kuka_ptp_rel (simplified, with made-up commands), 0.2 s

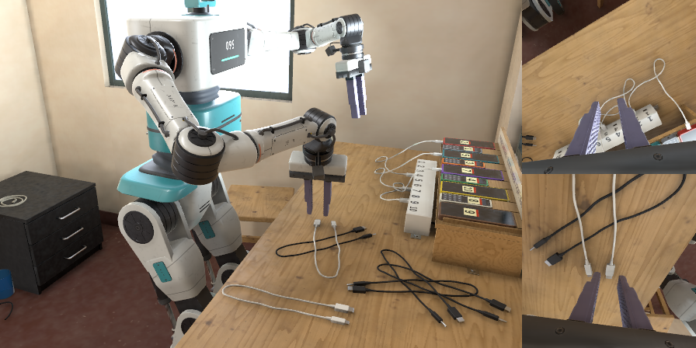R joints 59 36 -74 104 77 -76 -35, 413 -62 49, -5 33 -94, -99 -13 0, 30. L joints 79 67 -67 118 84 -96 29, 435 308 213, 19 0 -98, 33 94 6, 30. Torso joints 354. Base. Camera 663 -1071 557, -35 86 -37, 93 37 0

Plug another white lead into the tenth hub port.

R: PTP_REL {A1 -1.95, A2 -0.49, A3 -0.99, A4 -1.74, A5 -1.79, A6 2.09, A7 -1.23}
L: PTP_REL {A1 -0.01, A2 0.09, A3 0.02, A4 0.08, A5 0.02, A6 0.04, A7 0.00}
